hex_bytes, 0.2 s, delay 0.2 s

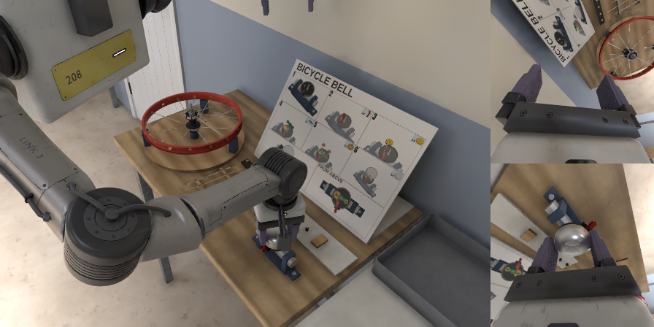R 61 635 516, 0 100 0, -98 0 -20, 56. L 99 300 922, 10 99 -14, -99 12 12, 94. Base. Camera 1539, -1 65 76, 100 1 0

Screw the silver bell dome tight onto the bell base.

8008008007FF8029B83EE800800800800800800000800800800
